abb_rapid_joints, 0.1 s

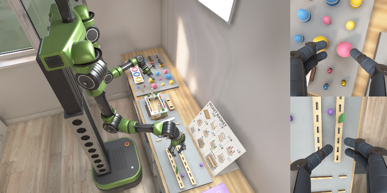R joints 30 -1 103 14 -72 137, 452 -441 944, -11 -20 -98, -98 -15 14, 22, tips 0 -20 145, 12 19 146, -12 19 147. L joints 27 0 92 40 -82 57, 530 366 904, 45 18 -87, 16 -98 -12, 43, tips 0 31 145, 12 -30 146, -12 -29 146. Torso joints 769. Base. Camera 178 -983 2070, 13 69 -71, 96 -26 -7
T_ROB_R: MoveAbsJ [29.9,-0.8,103.3,13.8,-71.8,136.5], vmax, fine, tool0;
T_ROB_R: g_MoveTo 21.5;
T_ROB_R: Set_thumb [0.0,-19.7,145.1];
T_ROB_R: Set_index [11.5,18.8,146.5];
T_ROB_R: Set_middle [-11.5,19.1,146.6];
T_ROB_L: MoveAbsJ [27.3,-0.3,92.1,40.3,-81.5,57.4], vmax, fine, tool0;
T_ROB_L: g_MoveTo 43.4;
T_ROB_L: Set_thumb [0.0,30.9,145.3];
T_ROB_L: Set_index [11.5,-30.0,146.3];
T_ROB_L: Set_middle [-11.5,-29.3,146.1];
Set_torso [768.9];
Set_base [0.0,0.0,0.0];

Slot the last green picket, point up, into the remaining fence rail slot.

T_ROB_R: MoveAbsJ [36.0,0.7,95.7,12.7,-64.0,136.4], vmax, fine, tool0;
T_ROB_R: g_MoveTo 21.4;
T_ROB_R: Set_thumb [0.0,-20.6,145.1];
T_ROB_R: Set_index [11.5,18.6,146.5];
T_ROB_R: Set_middle [-11.5,18.6,146.5];
T_ROB_L: g_MoveTo 43.7;
T_ROB_L: Set_thumb [0.0,31.2,145.0];
T_ROB_L: Set_index [11.5,-30.4,146.3];
T_ROB_L: Set_middle [-11.5,-29.4,146.1];
Set_base [0.1,0.1,0.0];
